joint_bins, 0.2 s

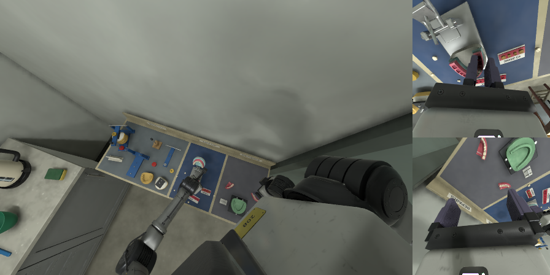R joints -65 10 0 140 4 -74 8, 20 -260 223, 0 0 -100, 0 100 0, 94. L joints 21 15 -83 83 27 -63 -18, 268 -15 56, 0 -17 -98, -100 2 0, 17. Torso joints 688. Base. Camera 202 -36 961, 27 -23 -94, -65 -76 0

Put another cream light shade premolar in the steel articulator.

128 128 128 128 128 128 128 255 130 131 128 136 130 123 127 47 128 128 128 128
